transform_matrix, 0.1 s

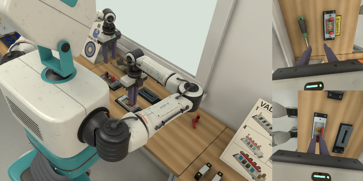R 422 -6 56, 0 0 -100, 99 -11 0, 13. L 567 294 94, 0 0 -100, -100 4 0, 52. Base. Camera -213 -504 844, 60 45 -66, 64 -77 6
right matrix: 0.109 0.994 0.000 0.422 0.994 -0.109 0.001 -0.006 0.001 0.000 -1.000 0.056; gripper: 0.013
left matrix: -0.042 -0.999 0.002 0.567 -0.999 0.042 -0.004 0.294 0.004 -0.002 -1.000 0.094; gripper: 0.052
base: 0.000 0.000 0.000

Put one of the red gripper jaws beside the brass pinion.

right matrix: 0.110 0.994 0.000 0.422 0.994 -0.110 0.000 -0.006 0.000 0.000 -1.000 0.051; gripper: 0.000
